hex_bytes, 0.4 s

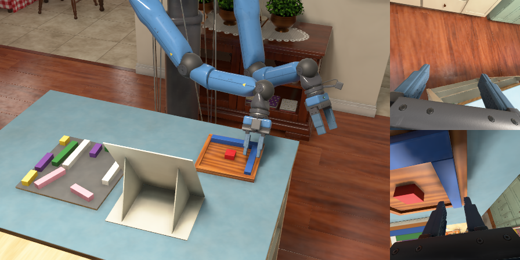R 215 978 1293, -18 77 -61, 96 0 -28, 35. L 487 926 1377, 33 77 -55, -61 -27 -74, 94. Base. Camera 1031, 1 56 83, 100 -2 0

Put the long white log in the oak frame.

6474B37468008008009F9800800800800800800000800800800
